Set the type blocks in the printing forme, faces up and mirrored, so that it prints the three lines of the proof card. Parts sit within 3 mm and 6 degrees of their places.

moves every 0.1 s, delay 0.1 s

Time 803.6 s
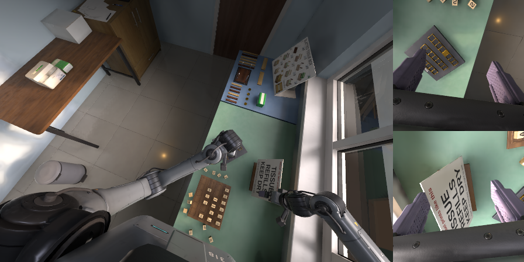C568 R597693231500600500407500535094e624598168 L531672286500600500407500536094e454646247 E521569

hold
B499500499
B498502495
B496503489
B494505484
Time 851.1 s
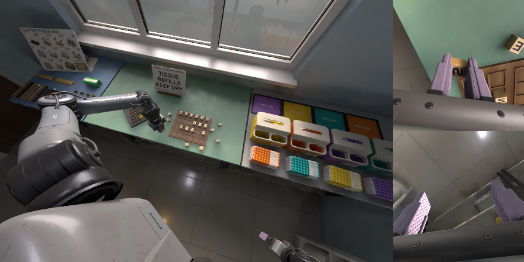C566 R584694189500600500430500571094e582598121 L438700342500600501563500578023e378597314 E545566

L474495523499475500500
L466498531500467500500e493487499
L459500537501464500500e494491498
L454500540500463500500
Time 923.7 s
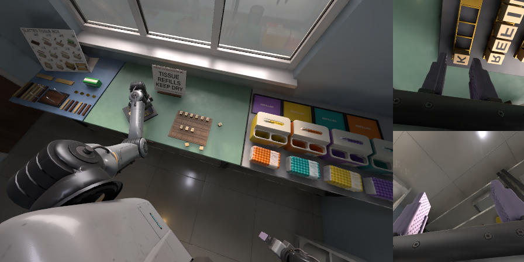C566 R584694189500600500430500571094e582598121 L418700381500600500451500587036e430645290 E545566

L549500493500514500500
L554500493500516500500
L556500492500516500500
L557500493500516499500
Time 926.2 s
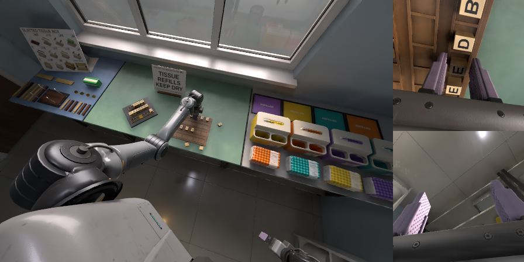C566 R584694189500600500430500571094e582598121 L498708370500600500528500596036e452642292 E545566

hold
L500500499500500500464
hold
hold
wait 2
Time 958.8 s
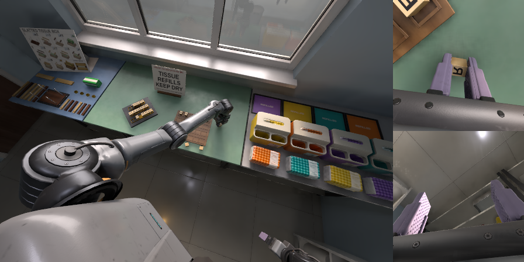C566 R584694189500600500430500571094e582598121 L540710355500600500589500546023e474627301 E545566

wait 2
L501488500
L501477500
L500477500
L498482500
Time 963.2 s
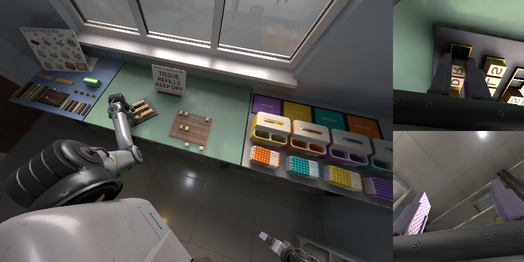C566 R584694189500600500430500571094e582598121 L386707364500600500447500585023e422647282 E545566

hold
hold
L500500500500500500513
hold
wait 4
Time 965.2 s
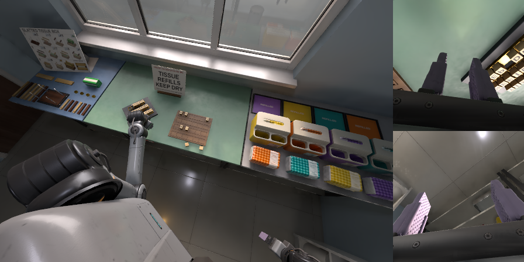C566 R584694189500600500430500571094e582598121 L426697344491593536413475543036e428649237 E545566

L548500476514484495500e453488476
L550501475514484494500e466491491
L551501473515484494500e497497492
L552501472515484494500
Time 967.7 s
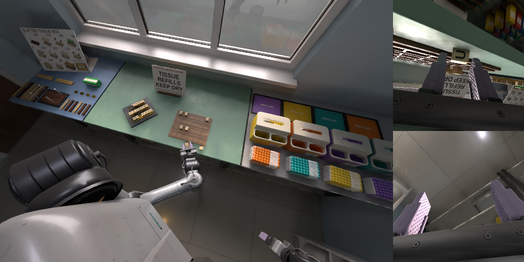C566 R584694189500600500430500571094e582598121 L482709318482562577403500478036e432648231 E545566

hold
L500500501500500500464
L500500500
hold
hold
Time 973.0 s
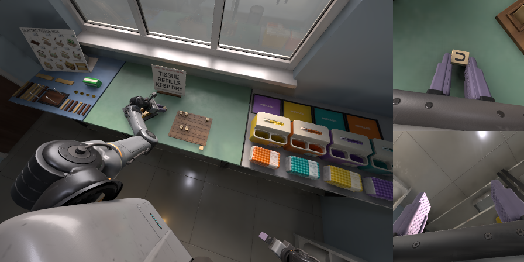C566 R584694189500600500430500571094e582598121 L437710387555579528546500411031e439641298 E545566

hold
hold
L500494500
L500483500
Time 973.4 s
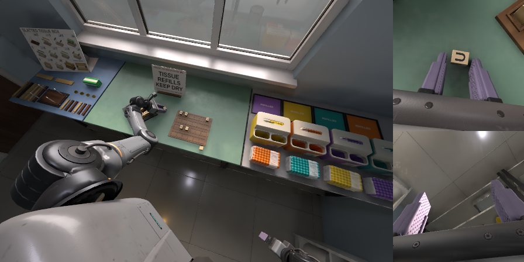C566 R584694189500600500430500571094e582598121 L437709387555579528546500411036e440641298 E545566

L501477500498500503500
L501479500496500507500
L501486501493500513500
L500493501489500520500
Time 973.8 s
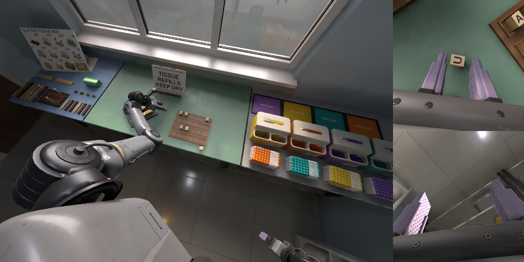C566 R584694189500600500430500571094e582598121 L437700387545586524546500411036e444641297 E545566

L501498500487500523500
L502500501487500524500
L502501501489500522500
L501502500491500517500
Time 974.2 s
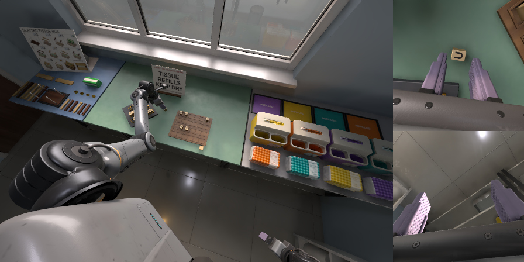C566 R584694189500600500430500571094e582598121 L438700388512599506546500411036e435642297 E545566

L500503499494500511500
L500505500497500506500
L500505500
hold
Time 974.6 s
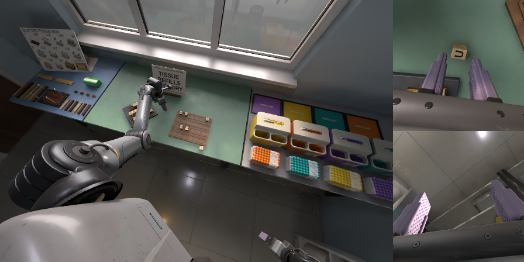C566 R584694189500600500430500571094e582598121 L438702388500600500547500412036e432640300 E545566

L500500500
hold
hold
L500513500500501500500
L500524500e490497504
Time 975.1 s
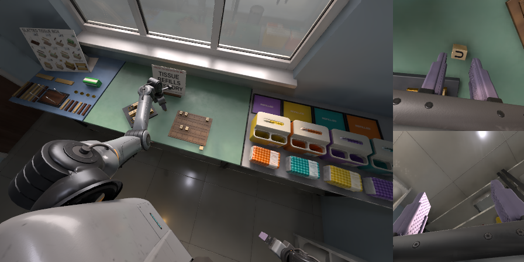C566 R584694189500600500430500571094e582598121 L438704388500600500546500411036e431640300 E545566

L499520499
L499511500
L500505500
hold
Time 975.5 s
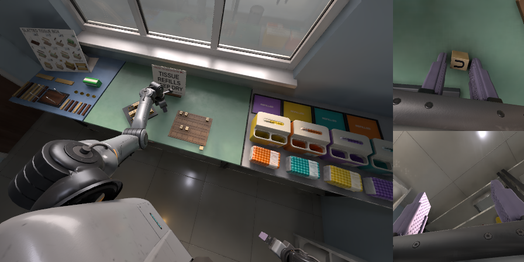C566 R584694189500600500430500571094e582598121 L438711387500600500546500411036e429639301 E545566

hold
L500500500500500500464
hold
hold
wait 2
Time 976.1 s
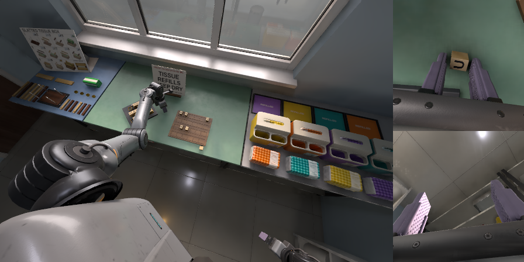C566 R584694189500600500430500571094e582598121 L438711387500600500546500411026e429639301 E545566

hold
hold
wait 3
L500488501
L500477501
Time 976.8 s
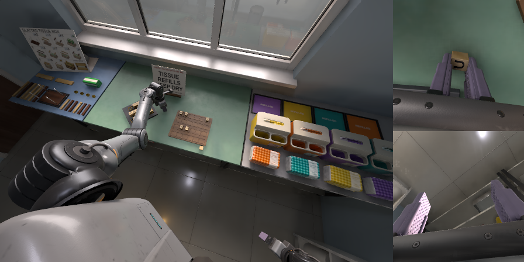C566 R584694189500600500430500571094e582598121 L438708388500600500546500411023e429639301 E545566

L500477500
L499482499
L490486500
L479490501500499501500
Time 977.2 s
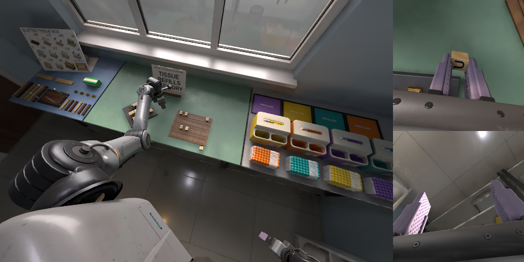C566 R584694189500600500430500571094e582598121 L435699388500600500546500411023e431640300 E545566

L464495502
L453499502500498500500
L445500502500497500500
L442500502
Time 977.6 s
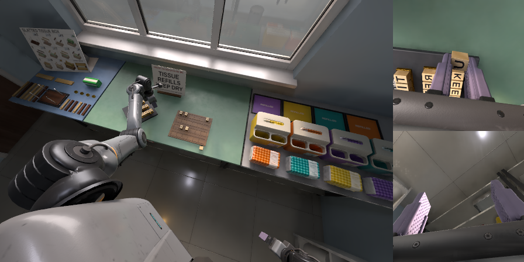C566 R584694189500600500430500571094e582598121 L417699389500600500549500413023e424639301 E545566

L441500503500498500500e470488510
L441500503500497500500
L443499503
L450500502500498500500
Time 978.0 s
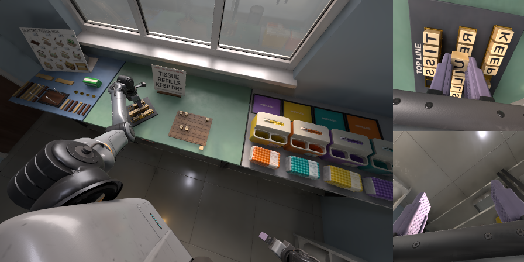C566 R584694189500600500430500571094e582598121 L390699390500600500551499414023e411632306 E545566

L461501502
L471502501500499501500
L483504500500499501500
L492505500
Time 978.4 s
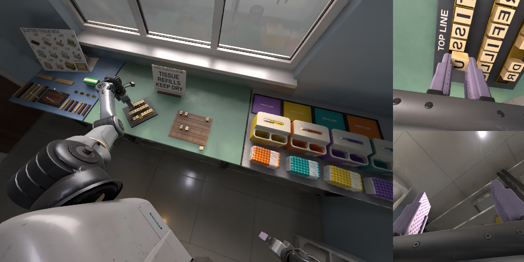C566 R584694189500600500430500571094e582598121 L377700390500600499553500415023e404627309 E545566

L498504500
hold
hold
L500508500
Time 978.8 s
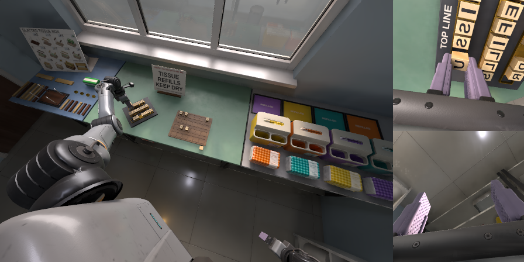C566 R584694189500600500430500571094e582598121 L376701391500600500553500415023e403627309 E545566

L500517500
L501516500
L501511500
L500506501501500500500
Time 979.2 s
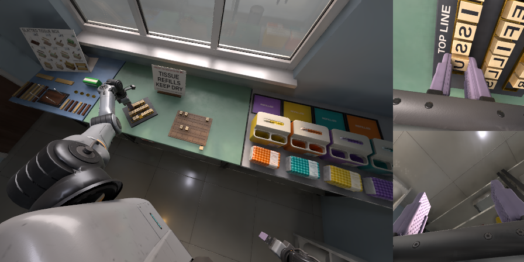C566 R584694189500600500430500571094e582598121 L377707390500600500553500415023e403625311 E545566

hold
L500500500
hold
L500500500500500500513
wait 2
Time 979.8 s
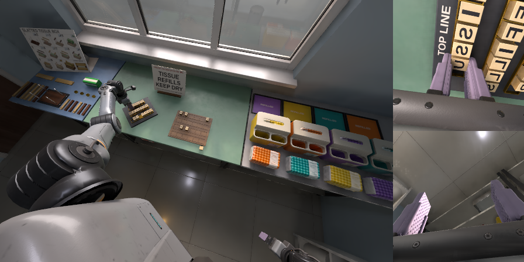C566 R584694189500600500430500571094e582598121 L377707391500600500553500415023e403625311 E545566

hold
hold
hold
L500498500
L501489500
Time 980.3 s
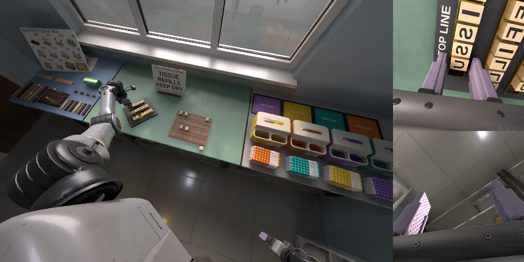C566 R584694189500600500430500571094e582598121 L377707391500600500553500415036e403625310 E545566

L502481499e501504496
L510483498500501500500
L521489496500503500500
L536496493499506500500
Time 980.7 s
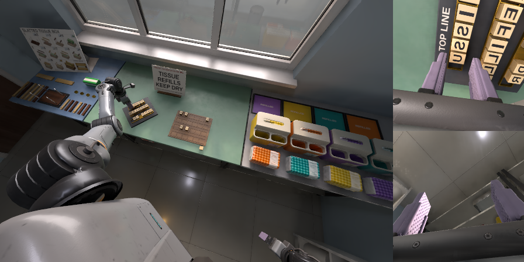C566 R584694189500600500430500571094e582598121 L380700390500600501552501415036e406630307 E545566

L547500491499508500500
L555501490500510499500
L559501489500510499500
L559501489499510500500
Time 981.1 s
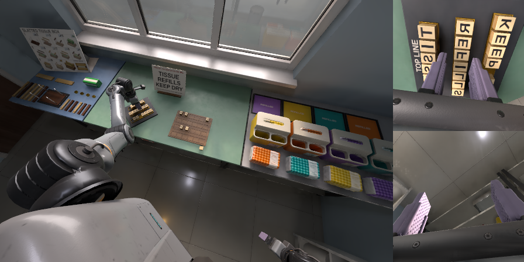C566 R584694189500600500430500571094e582598121 L404700385500600500539500408036e419639300 E545566

L559500489499510500500
L559500490500510500500
L560501489500511500500e524507491
L560501489500511499500
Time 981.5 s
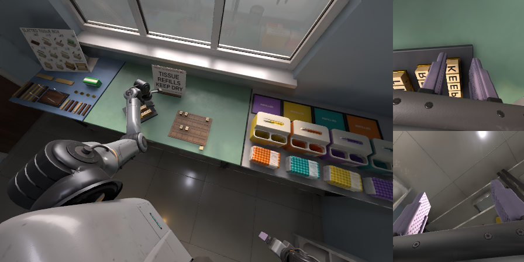C566 R584694189500600500430500571094e582598121 L428700381499600500525500403036e431643294 E545566

L558500490500510499500
L559500489499510500500
L560500489500510500500
L559500489500510499500
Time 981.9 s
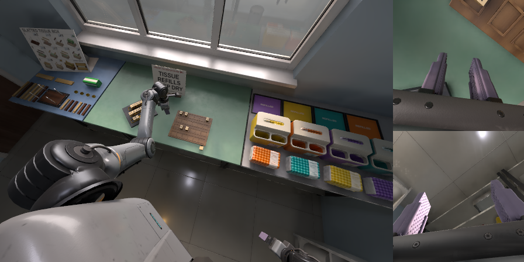C566 R584694189500600500430500571094e582598121 L454700376499600500510500400036e440644291 E545566

L558501489500510499500
L559500489500510500500
L559500489500511500500e517493508
L560500489500511500500
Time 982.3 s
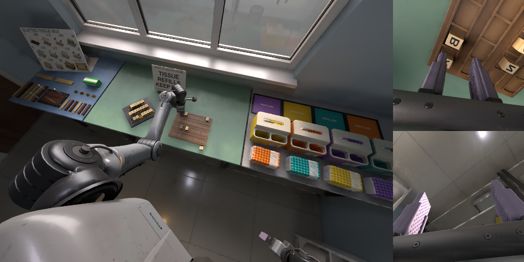C566 R584694189500600500430500571094e582598121 L484700370500600500491500400036e447643292 E545566

L558500490500510500500
L555500490499509499500
L550500491499508499500
L540501493500507499500
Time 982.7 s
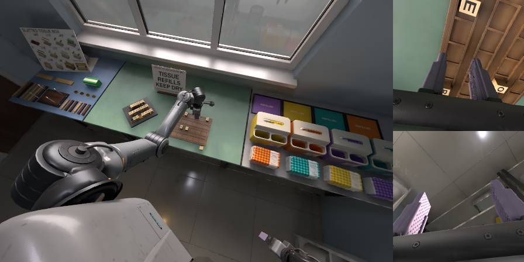C566 R584694189500600500430500571094e582598121 L506700366500600500479500402036e456638297 E545566

L528502495501505500500
L516504496500503500500
L508505498
L503503500500501499500
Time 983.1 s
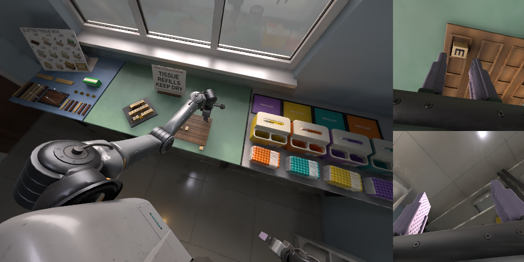C566 R584694189500600500430500571094e582598121 L517701364499600500472500404036e459635299 E545566

L500501500
hold
hold
L500508500
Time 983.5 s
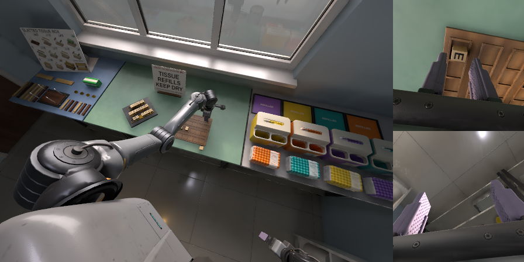C566 R584694189500600500430500571094e582598121 L517702364500600500472500404036e459636299 E545566

L500516500
L500515500
L500510501
L500505501
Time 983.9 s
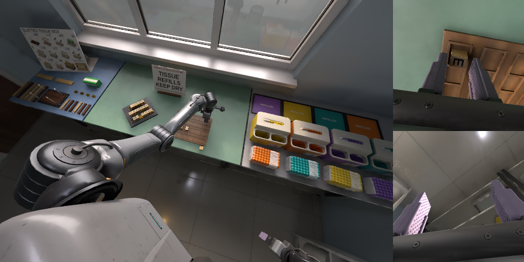C566 R584694189500600500430500571094e582598121 L517708363500600500472500404036e459635301 E545566

hold
hold
L500500499500500500464
hold
L500500500
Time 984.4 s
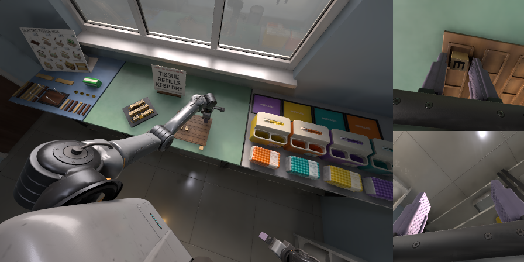C566 R584694189500600500430500571094e582598121 L517708364500600500472500404032e459635301 E545566

hold
hold
hold
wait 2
L500488500e500500500
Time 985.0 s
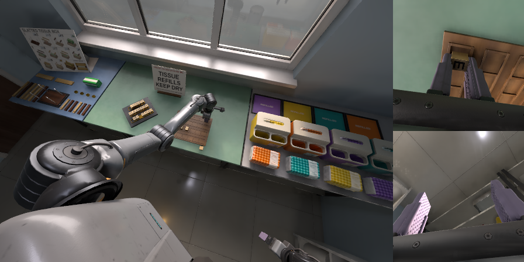C566 R584694189500600500430500571094e582598121 L517708364500600500472500404023e459635301 E545566

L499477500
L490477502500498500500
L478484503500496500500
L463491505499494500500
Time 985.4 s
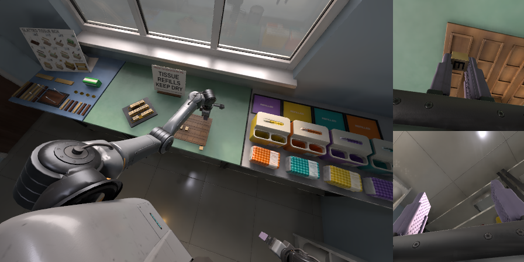C566 R584694189500600500430500571094e582598121 L512699364501600501475501403023e457637297 E545566

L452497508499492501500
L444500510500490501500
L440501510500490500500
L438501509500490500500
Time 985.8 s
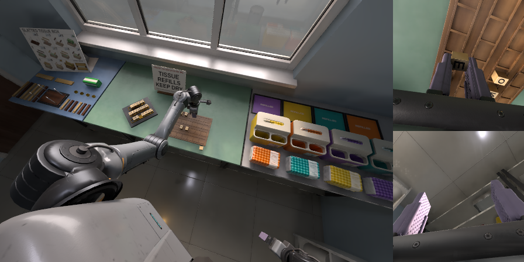C566 R584694189500600500430500571094e582598121 L488698369501600500488500401024e450643291 E545566

L439500509500490501500
L439500510500490501500e484503498
L439500510500490501500e484501502
L439500510500490500500
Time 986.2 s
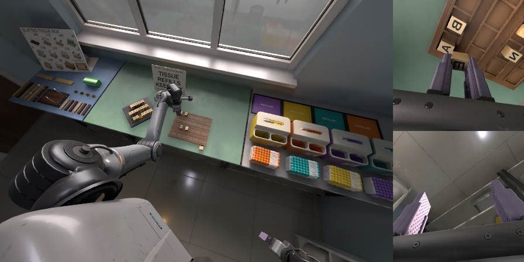C566 R584694189500600500430500571094e582598121 L461698373500600500504500400023e442644290 E545566

L439500510500489500500
L439500510500489501500
L440500510500490501500
L439500510500490500500
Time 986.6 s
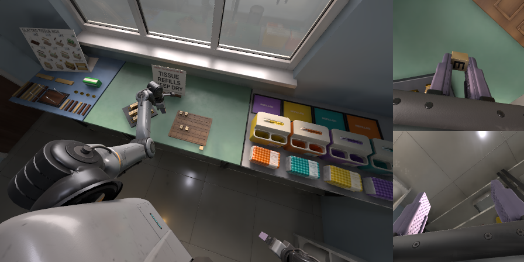C566 R584694189500600500430500571094e582598121 L430699378500600500522500402023e434644292 E545566

L439500510501490500500
L439500510501490501500e471491513
L439499509500490501500
L439499510500490500500
